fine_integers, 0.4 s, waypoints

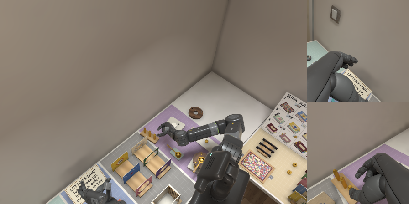R 433 -367 909, 63 24 -74, 36 -93 0, 14, tips 15 26 125, 15 67 126, 6 44 74, -10 41 66, -21 39 60. L 469 160 1199, 46 -69 -55, -79 -60 9, 96, tips 15 12 123, 21 -106 124, 4 -106 125, -13 -107 122, -28 -104 102. Base. Camera 40 435 2336, 30 -55 -78, -87 -49 1
43266,-36717,90871,-27634,-5088,-10754,1414,1504,2620,12454,1547,6715,12559,620,4353,7422,-989,4055,6602,-2070,3913,5954,46925,15974,119925,21787,-10141,11036,9600,1505,1196,12310,2112,-10564,12424,397,-10617,12530,-1256,-10691,12154,-2815,-10436,10223,0,0,0

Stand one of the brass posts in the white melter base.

44674,-36194,86548,-27622,-5107,-10876,1347,1504,2680,12436,1532,6637,12533,613,4347,7510,-996,4079,6597,-2071,3870,5914,46957,15936,119916,21783,-10136,11027,9600,1503,1195,12310,2112,-10562,12425,397,-10616,12531,-1257,-10692,12153,-2816,-10435,10224,-3,-1,2
